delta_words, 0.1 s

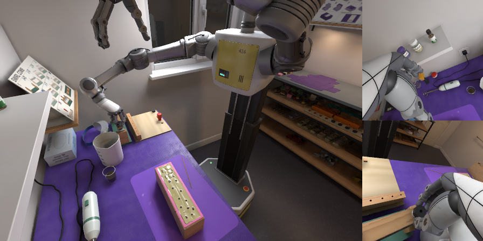R -347 542 747, 0 100 2, 94 1 -35, 19, tips 16 32 134, 26 68 135, 7 67 134, -11 46 60. L -150 81 494, 0 100 0, 74 0 67, 104, tips 9 10 133, 25 -112 135, 6 -113 135, -11 -113 131. Base. Camera 687, -1 58 82, 100 1 0

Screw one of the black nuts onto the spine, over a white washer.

R down 1 away 2 tipnear 1 cw 29 close 15t500516496i498491497m500495498r500500500 L right 0 B500500500
